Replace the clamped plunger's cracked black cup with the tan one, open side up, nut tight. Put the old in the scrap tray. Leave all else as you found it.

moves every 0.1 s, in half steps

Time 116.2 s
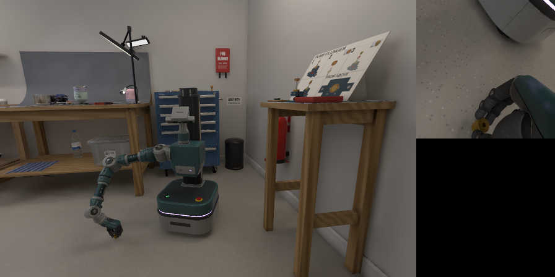C512 R345710521500600500595500530012t516532624i524560625m506560626r490540561l479539555e334603564

R500482500r500500497l500500498
hold
Rt499510497r500501497l500501498
hold
R501494501
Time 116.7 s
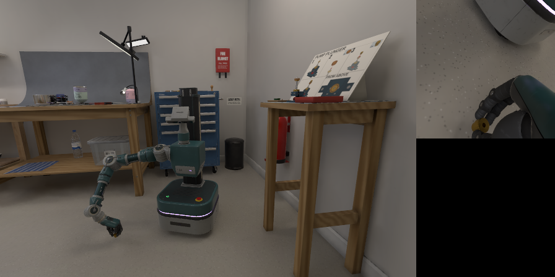C512 R345709521500600500595500530012t516532625i524560625m506560626r490541557l479540552e334602565

R503476500r499501499l500501499
R503452497
R510436485496496502500
R521432473493492505500t500510497r500502499l500501499
R536434457489484509500
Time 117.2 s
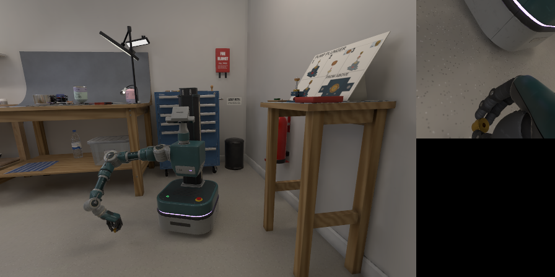C512 R348696517498600497594503533012t515533625i524560625m506560626r490542556l478541551e333598570

R546438445485478514500e497478492
R553440437482474514500e499486483
R556438434481472512500e499488477
R557440436482474514500t500511496m500493497e500494473
R557438433482474514500t500513496i499494499
